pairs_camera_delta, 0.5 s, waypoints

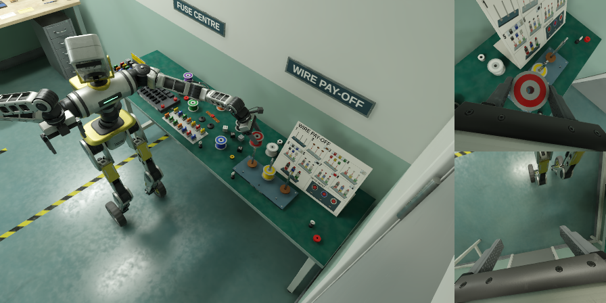R -611 -35 1142, -4 64 77, 71 -52 48, 110. L 148 -72 1452, 52 66 55, -27 73 -62, 67. Base. Camera 1315, 4 -64 -77

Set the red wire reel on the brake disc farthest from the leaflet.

R: position x=-1 y=+0 z=+0 | L: position x=-4 y=+63 z=+91 rotation rx=-0.5 ry=+0.1 rz=-0.1 grip=-8 | base forward=+0 left=+0 turn_left=+0.0
